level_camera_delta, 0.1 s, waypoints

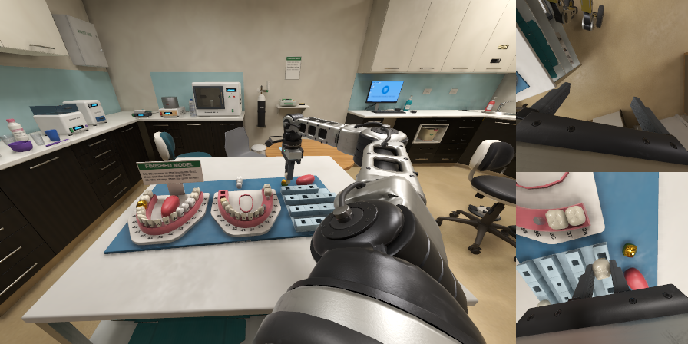R 124 338 610, 0 100 0, -10 0 100, 28. L -444 47 -166, 0 100 0, -53 0 -85, 110. Base. Head -58 28. Camera 1287, 0 47 88, 100 0 0

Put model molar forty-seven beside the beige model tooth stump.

R428477476500547500473 L500500499 B500500500 E500500
